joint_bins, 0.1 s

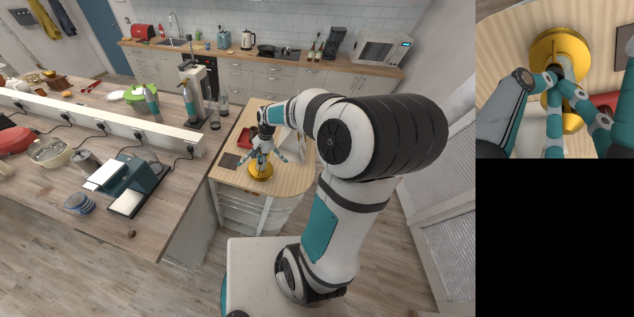R joints -7 11 115 -1 52 5, 520 57 185, 3 -1 -100, 100 5 3, 4, tips 0 -9 146, 111 -36 131, 7 8 147, -6 8 147, -111 -36 131. Torso joints 735. Base. Camera 17 185 777, 65 -2 -76, -2 -100 0

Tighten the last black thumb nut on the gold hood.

128 128 127 127 129 168 13 128 127 128 128 128 128 128 128 128 128 128 128 128 128 128 128 128 128 128
